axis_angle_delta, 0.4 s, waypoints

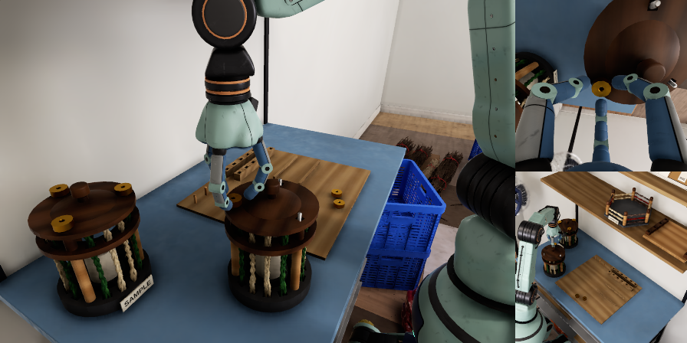R 346 217 1000, 0 0 -100, -95 31 0, 34, tips 0 -25 147, 22 12 146, -21 13 147. Base. Camera 103 558 1258, 44 -77 -47, -87 -50 0

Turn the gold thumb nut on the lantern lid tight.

position: 0.0 0.0 -0.7; rotation: 0.00 0.00 1.00 36.0; gripper: 2.0; thumb: 0.0 0.7 0.0; index: -0.5 -0.2 0.0; middle: 0.6 -0.4 0.0
base: 0.0 0.0 0.0
